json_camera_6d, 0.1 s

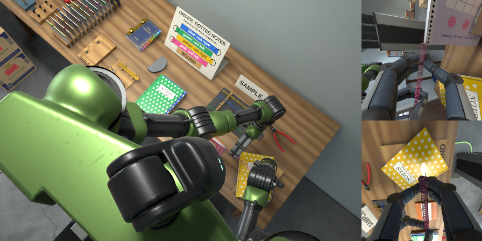R 304 219 1187, 0 35 94, -67 70 -26, 0, tips 0 0 143, 12 2 145, -12 3 145. L 216 133 1197, -63 77 9, 23 8 97, 8, tips 0 12 145, 12 -13 146, -12 -13 146. Base. Camera 1336, -1 -35 -94
{"right": {"position": [0.304, 0.219, 1.187], "rotation": [0.747, 0.624, -0.231, -0.665, 0.701, -0.257], "gripper": 0.000, "thumb": [0.000, 0.000, 0.143], "index": [0.012, 0.002, 0.145], "middle": [-0.012, 0.003, 0.145]}, "left": {"position": [0.216, 0.133, 1.197], "rotation": [-0.740, -0.634, 0.225, 0.228, 0.079, 0.971], "gripper": 0.008, "thumb": [0.000, 0.012, 0.145], "index": [0.012, -0.013, 0.146], "middle": [-0.012, -0.013, 0.146]}, "base": [0.000, 0.000, 0.000]}

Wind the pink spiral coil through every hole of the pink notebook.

{"right": {"position": [0.304, 0.219, 1.187], "rotation": [0.746, 0.624, -0.232, -0.665, 0.701, -0.256], "gripper": 0.000, "thumb": [0.000, 0.016, 0.133], "index": [0.012, -0.014, 0.137], "middle": [-0.012, -0.010, 0.139]}, "left": {"position": [0.215, 0.134, 1.198], "rotation": [-0.740, -0.635, 0.222, 0.228, 0.074, 0.971], "gripper": 0.011, "thumb": [0.000, 0.014, 0.145], "index": [0.012, -0.016, 0.146], "middle": [-0.012, -0.015, 0.146]}, "base": [0.000, 0.000, 0.000]}
